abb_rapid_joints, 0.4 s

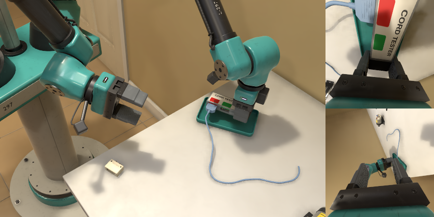R joints -23 39 133 8 -61 -110, 593 -49 168, 90 35 -26, -25 -8 -96, 60. L joints -5 55 78 -26 50 32, 750 216 48, 1 0 -100, -16 99 -1, 46. Camera 973 -441 731, -43 55 -72, 78 62 1
T_ROB_R: MoveAbsJ [-22.6,38.9,133.0,8.4,-60.6,-110.4], vmax, fine, tool0;
T_ROB_R: g_MoveTo 59.9;
T_ROB_L: MoveAbsJ [-5.2,55.4,78.4,-26.1,50.4,32.1], vmax, fine, tool0;
T_ROB_L: g_MoveTo 45.6;

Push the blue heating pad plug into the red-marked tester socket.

T_ROB_L: MoveAbsJ [-5.1,55.6,78.5,-26.1,50.2,32.1], vmax, fine, tool0;
T_ROB_L: g_MoveTo 35.6;
